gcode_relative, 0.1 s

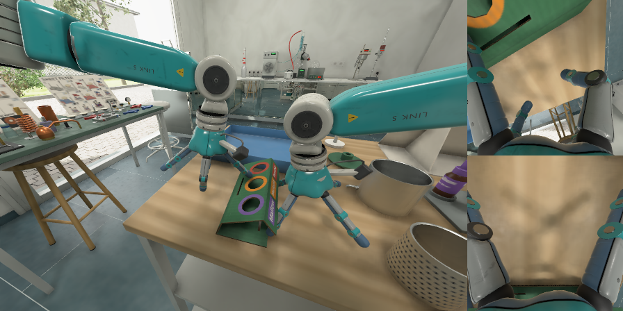R 431 -85 6, -1 -21 -98, -68 72 -15, 126, tips 0 -105 99, 104 0 100, 0 104 100, -103 0 101. L 439 154 58, -6 17 -98, -96 -26 1, 66, tips 0 40 120, 104 0 100, 0 -40 120, -95 0 110. Base. Head 13 30. Camera 164 20 288, 84 20 -50, 23 -97 0

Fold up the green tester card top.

T1 M100 (middle) 0.0 0.2 -1.3
T1 M100 (ring) -1.6 0.0 -2.5
T2 G91 G1 X0.0 Y0.0 Z0.0 A0.0 B0.0 C0.0 S66.3
T2 M100 (index) -1.2 0.0 2.2
